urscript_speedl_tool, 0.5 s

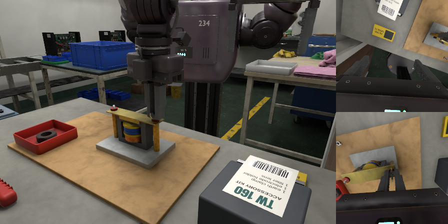R -27 172 440, 0 100 0, 78 0 -63, 12. L 180 38 429, 0 100 0, -94 0 34, 110. Base. Camera 288, 0 36 93, 100 1 0

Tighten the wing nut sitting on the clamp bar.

speedl(in_tool([0.000, 0.001, 0.001, 0.01, 0.00, 1.81]), a=5) # right
rq_move(255) # right
speedl(in_tool([0.000, 0.000, 0.000, 0.00, 0.00, 0.00]), a=5) # left
rq_move(0) # left
set_base([0.000, 0.000, 0.000])
